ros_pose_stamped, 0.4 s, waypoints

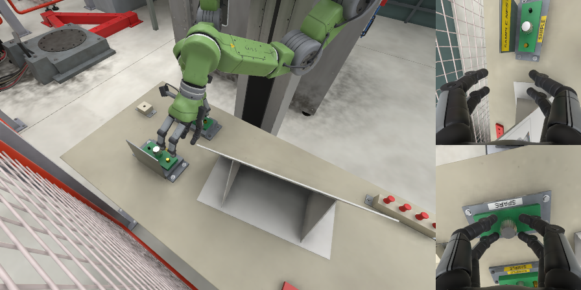R 299 -37 60, -1 0 -100, -6 100 0, 35, tips 18 -26 147, 18 26 147, -18 25 147, -18 -25 147. L 481 121 187, 43 3 -90, -88 -21 -43, 70, tips 18 43 146, 18 -43 146, -18 -43 146, -18 43 146. Base. Camera 633 427 643, -41 -41 -82, -72 69 1
right_pose: {position: {x: 0.2988, y: -0.0367, z: 0.0598}, orientation: {x: 0.030, y: -1.000, z: -0.001, w: 0.003}}
right_gripper: {position: 0.0352}
right_thumb: {thumb_x: 0.0184, thumb_y: -0.0256, thumb_z: 0.1471}
right_index: {index_x: 0.0184, index_y: 0.0256, index_z: 0.1468}
right_middle: {middle_x: -0.0184, middle_y: 0.0253, middle_z: 0.1469}
right_ring: {ring_x: -0.0184, ring_y: -0.0252, ring_z: 0.1466}
left_pose: {position: {x: 0.4805, y: 0.1206, z: 0.1872}, orientation: {x: -0.761, y: 0.610, z: -0.162, w: 0.151}}
left_gripper: {position: 0.0695}
left_thumb: {thumb_x: 0.0181, thumb_y: 0.0427, thumb_z: 0.1463}
left_index: {index_x: 0.0184, index_y: -0.0429, index_z: 0.1463}
left_middle: {middle_x: -0.0184, middle_y: -0.0432, middle_z: 0.1464}
left_ring: {ring_x: -0.0184, ring_y: 0.0434, ring_z: 0.1463}
base: {forward: 0.0000, left: 0.0000, turn_left: 0.000}

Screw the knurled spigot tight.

right_pose: {position: {x: 0.2957, y: -0.0298, z: 0.1079}, orientation: {x: 0.048, y: -0.999, z: -0.006, w: -0.004}}
right_gripper: {position: 0.0351}
right_thumb: {thumb_x: 0.0183, thumb_y: -0.0254, thumb_z: 0.1471}
right_index: {index_x: 0.0184, index_y: 0.0254, index_z: 0.1468}
right_middle: {middle_x: -0.0184, middle_y: 0.0254, middle_z: 0.1469}
right_ring: {ring_x: -0.0184, ring_y: -0.0250, ring_z: 0.1466}
left_pose: {position: {x: 0.4804, y: 0.1204, z: 0.1873}, orientation: {x: -0.761, y: 0.610, z: -0.162, w: 0.151}}
left_gripper: {position: 0.0699}
left_thumb: {thumb_x: 0.0181, thumb_y: 0.0430, thumb_z: 0.1463}
left_middle: {middle_x: -0.0184, middle_y: -0.0429, middle_z: 0.1464}
left_ring: {ring_x: -0.0184, ring_y: 0.0438, ring_z: 0.1463}
base: {forward: 0.0001, left: 0.0000, turn_left: 0.000}
